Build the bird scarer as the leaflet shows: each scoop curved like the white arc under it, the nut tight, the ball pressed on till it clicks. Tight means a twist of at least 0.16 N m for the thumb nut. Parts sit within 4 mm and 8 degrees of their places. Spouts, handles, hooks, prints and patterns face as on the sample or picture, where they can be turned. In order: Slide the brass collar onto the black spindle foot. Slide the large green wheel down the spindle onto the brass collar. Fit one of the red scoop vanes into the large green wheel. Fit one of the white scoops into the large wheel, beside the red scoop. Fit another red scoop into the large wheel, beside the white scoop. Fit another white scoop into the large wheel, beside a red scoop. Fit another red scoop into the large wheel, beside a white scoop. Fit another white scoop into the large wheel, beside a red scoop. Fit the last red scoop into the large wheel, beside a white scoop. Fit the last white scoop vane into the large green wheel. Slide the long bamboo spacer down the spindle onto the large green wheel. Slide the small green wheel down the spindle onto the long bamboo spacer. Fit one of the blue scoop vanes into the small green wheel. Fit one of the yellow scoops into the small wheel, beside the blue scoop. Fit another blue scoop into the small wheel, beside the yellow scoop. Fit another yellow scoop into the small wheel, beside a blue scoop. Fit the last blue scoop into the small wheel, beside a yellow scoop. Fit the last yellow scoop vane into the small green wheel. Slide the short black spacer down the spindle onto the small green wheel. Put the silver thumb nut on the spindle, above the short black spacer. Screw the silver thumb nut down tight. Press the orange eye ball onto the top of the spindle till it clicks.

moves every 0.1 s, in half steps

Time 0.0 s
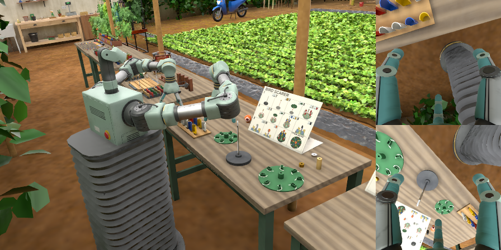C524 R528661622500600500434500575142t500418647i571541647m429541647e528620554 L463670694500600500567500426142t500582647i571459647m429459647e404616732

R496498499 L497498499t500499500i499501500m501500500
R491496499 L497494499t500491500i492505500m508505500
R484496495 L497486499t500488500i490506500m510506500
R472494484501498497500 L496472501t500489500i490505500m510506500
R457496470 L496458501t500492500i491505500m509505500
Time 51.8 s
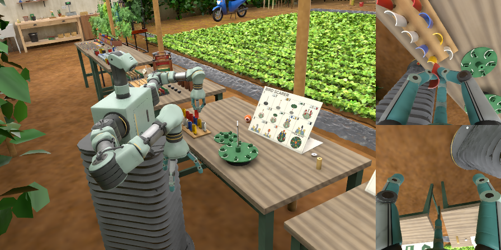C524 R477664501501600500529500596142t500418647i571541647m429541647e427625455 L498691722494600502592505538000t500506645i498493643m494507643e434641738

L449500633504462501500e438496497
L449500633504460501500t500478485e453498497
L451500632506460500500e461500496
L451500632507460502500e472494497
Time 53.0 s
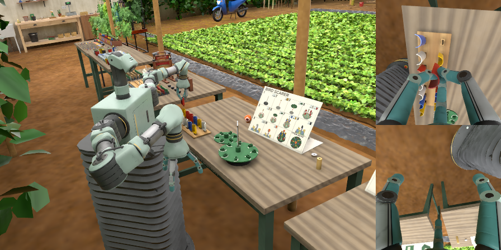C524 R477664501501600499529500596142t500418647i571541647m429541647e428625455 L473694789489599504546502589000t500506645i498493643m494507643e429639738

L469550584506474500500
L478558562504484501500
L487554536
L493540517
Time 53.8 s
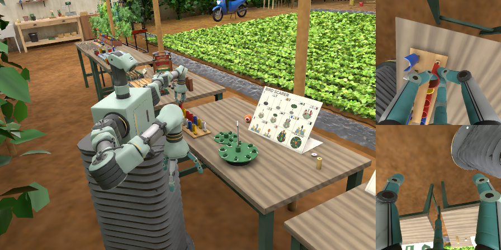C524 R477664501501600499529500596142t500418647i571541647m429541647e427625455 L468707803488599505535500594000t500506645i498493643m494507643e443643737

hold
hold
hold
L497496497
L496496495
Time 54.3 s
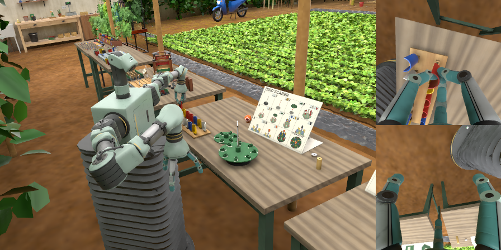C524 R477664501501600499529500596142t500418647i571541647m429541647e427625455 L468707803488599505535499594000t500506645i498493643m494507643e443643737

hold
hold
hold
hold
L497504497
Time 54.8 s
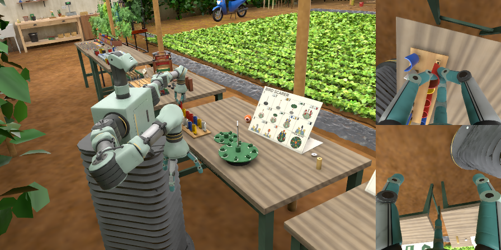C524 R477664501501600499529500596142t500418647i571541647m429541647e427625455 L468707802488599505535500594000t500506645i498493643m494507643e442643737

L494512496503502501500
L492524496
L492530496503504501500
L495528497
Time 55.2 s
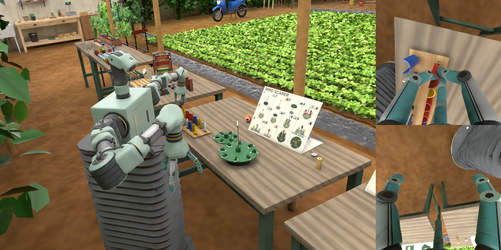C524 R477664501501600499529500596142t500418647i571541647m429541647e427625455 L467711802487599506536499593000t500506645i498493643m494507643e440645737

L496522499
L497514499
L497512499
L499510498
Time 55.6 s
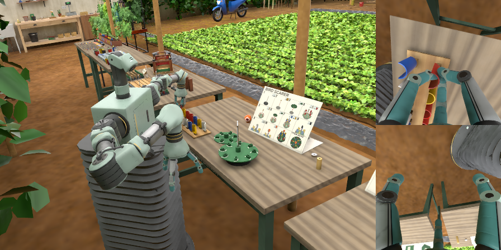C524 R477664501501600499529500596142t500418647i571541647m429541647e427625455 L467715802487599507537499593000t500506645i498493643m494507643e441647737

L497510499
hold
hold
hold
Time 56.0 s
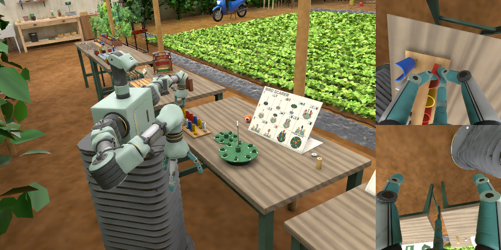C524 R477664501501600499529500596142t500418647i571541647m429541647e427625455 L467716802487599507537499593000t500506645i497493643m494507643e441648737

hold
Lt500488493i489511490m516505490
Lt500499500i499500500m501500500
Lt500502500i501500500m499499500
Lt500503500i503500500m497498500
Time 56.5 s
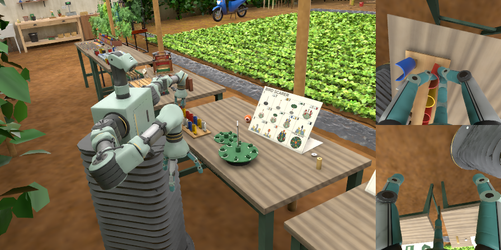C524 R477664501501600499529500596142t500418647i571541647m429541647e427625455 L467716802487599507537499593004t500507645i498491644m490508644e441648737

Lt500504499i504500499m498497499
Lt500506500i509499500m496494500
Lt500506501i512498502m496494501
Lt500506502i512500503m499489503
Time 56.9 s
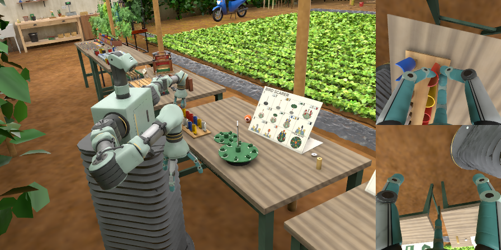C524 R477664501501600499529500596142t500418647i571541647m429541647e427625455 L467716802487599507537499593011t500513645i507490644m486503644e441648737

Li508501503m500490503
Lm499494502
Li504502501m499495501
Li504503501m500494501
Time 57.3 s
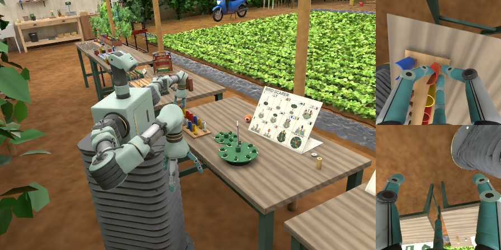C524 R477664501501600499529500596142t500418647i571541647m429541647e427625455 L467716802487599507537499593015t500515646i512490646m485496646e441648737

L496494499i504503501m501494501
L497484499i504503501m501494501
L499472498501500502500i504504501m502493500
L501460497
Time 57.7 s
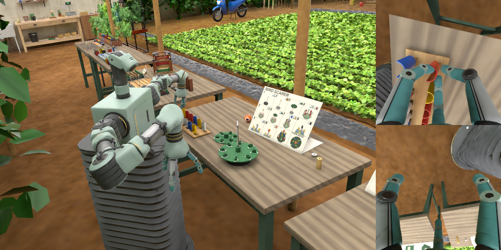C524 R477664501501600499529500596142t500418647i571541647m429541647e427625455 L467714802487599507536499593018t500515646i515491647m485490647e441647737

L503458497i503504500m503496499
L503460495i502503500m502499500e497486503
L503470495m501502500e499494503
Li498498500m500504500
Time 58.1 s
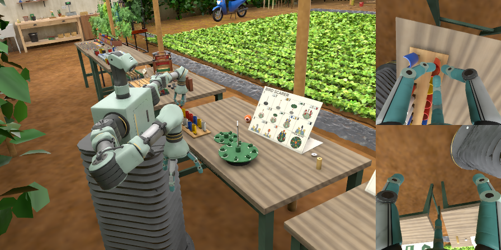C524 R477664501501600499529500596142t500418647i571541647m429541647e427625455 L468708801486599507537499593018t500515646i517495647m487489647e440644737

Lm499504500
L497496499
Li499499499
hold
L497492499499498498500
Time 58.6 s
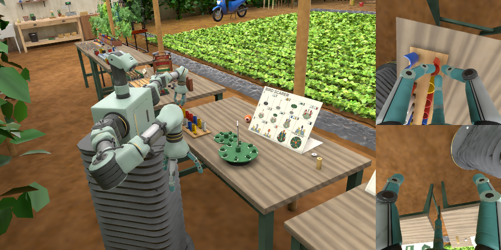C524 R477664501501600499529500596142t500418647i571541647m429541647e427625455 L468708801486599507537499593016t500515646i514492646m486492647e440644737

L497486499499496498500
L499482498501488496500
L499484498500476494500
L497486499501466491500
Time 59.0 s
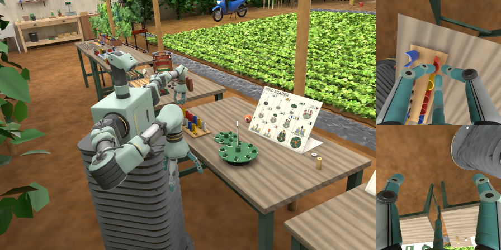C524 R477664501501600499529500596142t500418647i571541647m429541647e427625455 L468706801488599506528498596016t500515646i514492646m486492647e439644737

L497490499501460489500
L500490500501458489500
L500492500499458490500
L500492500499458490500
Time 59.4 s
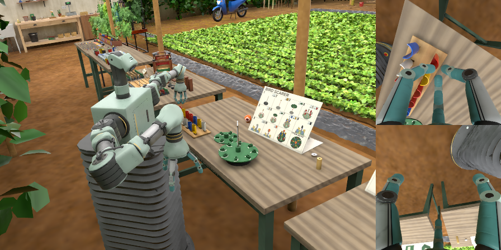C524 R477664501501600499529500596142t500418647i571541647m429541647e427625455 L469705801493600503504497600016t500515646i514492646m486492647e439643737

L500496500499458490500
L498498501497456490500
L498502501497456490500
L499506498497464490500
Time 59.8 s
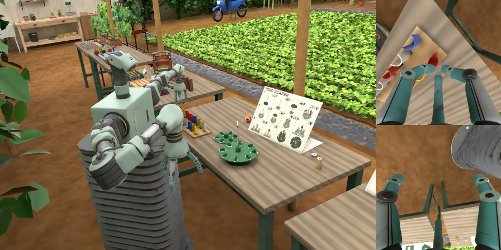C524 R477664501501600499529500596142t500418647i571541647m429541647e427625455 L469705801498600501479499598016t500515646i514492646m486492647e441644737

L499512498498476494500
L497512499499486496500t500503500i501499500m499499500
L497506499
Lt500502500
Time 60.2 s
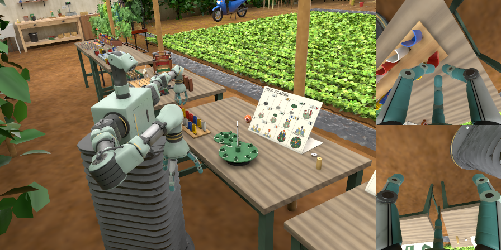C524 R477664501501600499529500596142t500418647i571541647m429541647e427625455 L469707801500600500470500596019t500518646i515492646m485491647e441645737

hold
hold
hold
L496506499
L494516500
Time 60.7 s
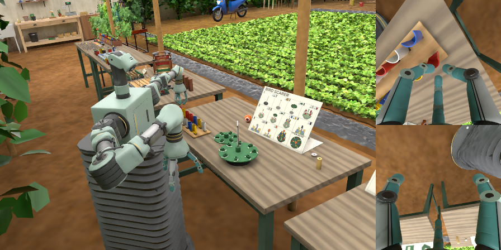C524 R477664501501600499529500596142t500418647i571541647m429541647e427625455 L469708801500600500470500596020t500518646i515491646m485491647e441645737

L492530501
L494538500t500496500i497502500m504502500
L496538499m505503500
L497530499t500496500i496502500
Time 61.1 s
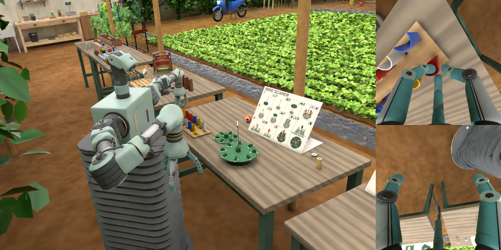C524 R477664501501600499529500596142t500418647i571541647m429541647e427625455 L468714801500600500471500596013t500515646i513493646m488493647e442648737

L497516499t500495500i496502500m505503499
L497506499i496502500m505503499
Lt500496500i496502500m505503500
Lt500495500i496502500
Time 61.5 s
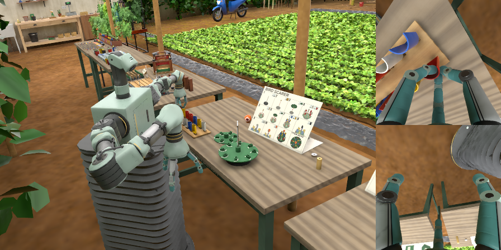C524 R477664501501600499529500596142t500418647i571541647m429541647e427625455 L468716802500600500471500596005t500510647i510494647m492496647e443650736

Li501500500m499500500
Lt500496498i494504497m507504496
Lt500487492i481511487m520511486
Lt500479485i471517476m529516476
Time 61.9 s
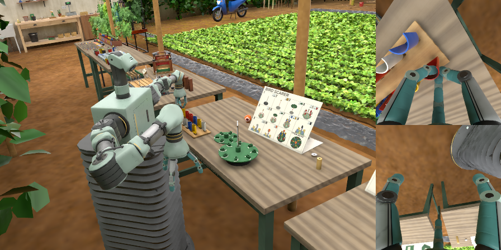C524 R477664501501600499529500596142t500418647i571541647m429541647e427625455 L468716802500600500471500596000t500508646i508495646m494497646e443650736

Lt500477483i469518473m530516473
L497494499t500483489i475514481m524513481
L497484499t500486491i478513484m521511484
L497472499
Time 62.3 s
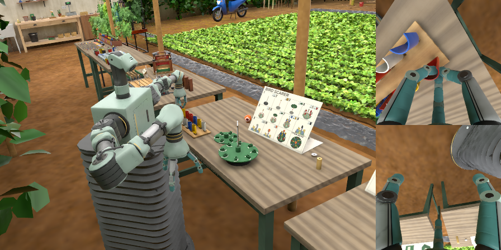C524 R477664501501600499529500596142t500418647i571541647m429541647e427625455 L468715802500600500471500596000t500507645i508495646m495498645e443649736

L499454498t500485491e486484502
L499440496e480480502
L501428491e472472503
L503422482501502502500e461462504
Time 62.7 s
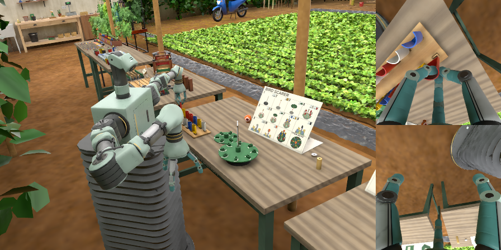C524 R477664501501600499529500596142t500418647i571541647m429541647e427625455 L469706801501600500471500596000t500507645i508496646m495498645e440646737

L511424463501510502500e442462502
L518432439500522500500e429472502
L529446415500534500500t500482489i475514480m524512481
L535458396500542500500t500480487i472516477m527513478
